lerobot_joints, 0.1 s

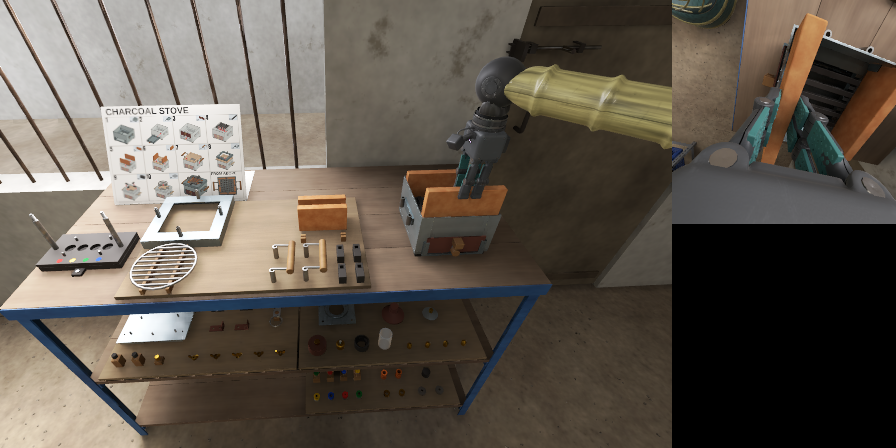R joints 122 63 63 103 -75 -89 -48, 712 -410 207, 0 0 -100, 100 -9 0, 20. Torso joints 579. Base. Head -9 39. Camera 135 -14 618, 76 -12 -64, -15 -99 0
{"j1.pos": 122.3, "j2.pos": 62.7, "j3.pos": 63.3, "j4.pos": 102.9, "j5.pos": -75.4, "j6.pos": -89.2, "j7.pos": -48.1, "grip.pos": 18, "t1.pos": 579.0, "forward.pos": 0.0, "left.pos": 0.0, "turn_left.pos": 0.0, "pan.pos": -8.7, "tilt.pos": 39.5}

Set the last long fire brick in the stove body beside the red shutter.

{"j1.pos": 121.7, "j2.pos": 62.9, "j3.pos": 63.6, "j4.pos": 103.3, "j5.pos": -75.7, "j6.pos": -89.1, "j7.pos": -47.9, "grip.pos": 0, "t1.pos": 579.2, "forward.pos": 0.0, "left.pos": 0.0, "turn_left.pos": 0.0, "pan.pos": -8.5, "tilt.pos": 39.5}
